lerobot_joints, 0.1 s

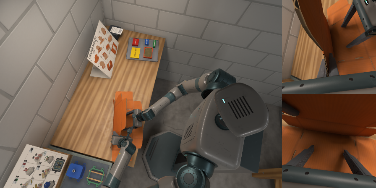R joints 15 22 -63 105 -5 -61 46, 505 -2 20, 60 28 -75, 42 -91 0, 110. L joints 57 44 -105 123 7 -60 32, 517 124 118, 57 -29 -77, -81 -36 -46, 4. Torso joints 925. Base. Camera 287 305 1329, 14 -40 -90, -91 -41 4
{"right_j1.pos": 15.0, "right_j2.pos": 21.9, "right_j3.pos": -63.3, "right_j4.pos": 105.4, "right_j5.pos": -5.4, "right_j6.pos": -61.1, "right_j7.pos": 46.3, "right_grip.pos": 86, "left_j1.pos": 56.5, "left_j2.pos": 44.2, "left_j3.pos": -105.1, "left_j4.pos": 123.1, "left_j5.pos": 6.7, "left_j6.pos": -59.6, "left_j7.pos": 32.1, "left_grip.pos": 3, "t1.pos": 924.9, "forward.pos": 0.0, "left.pos": 0.0, "turn_left.pos": 0.0}

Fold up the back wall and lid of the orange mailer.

{"right_j1.pos": 15.2, "right_j2.pos": 21.5, "right_j3.pos": -63.4, "right_j4.pos": 103.4, "right_j5.pos": -4.6, "right_j6.pos": -60.6, "right_j7.pos": 46.3, "right_grip.pos": 86, "left_j1.pos": 65.2, "left_j2.pos": 47.0, "left_j3.pos": -107.2, "left_j4.pos": 116.0, "left_j5.pos": 28.1, "left_j6.pos": -44.1, "left_j7.pos": 25.0, "left_grip.pos": 14, "t1.pos": 924.0, "forward.pos": 0.0, "left.pos": 0.0, "turn_left.pos": 0.0}
